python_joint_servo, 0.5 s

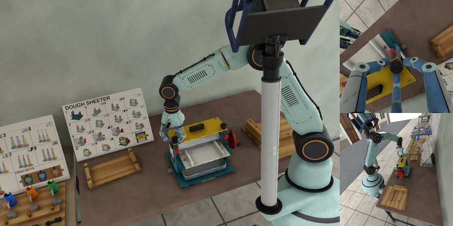R joints -58 21 94 -9 60 38, 268 423 227, 2 1 -100, 91 41 2, 37, tips 0 -27 147, 23 13 147, -23 14 147. Torso joints 251. Base. Camera -596 655 978, 80 -21 -57, -31 -95 -10
arm.servo_j([-1.013, 0.359, 1.643, -0.165, 1.047, 0.670])
arm.gripper.move(0.037)
arm.move_thumb(0.000, -0.027, 0.147)
arm.move_index(0.023, 0.013, 0.147)
arm.move_middle(-0.023, 0.014, 0.147)
torso.move(0.251)
base.move(0.000, 0.000, 0.000)

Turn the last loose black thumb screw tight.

arm.servo_j([-1.012, 0.362, 1.638, -0.163, 1.053, -0.362])
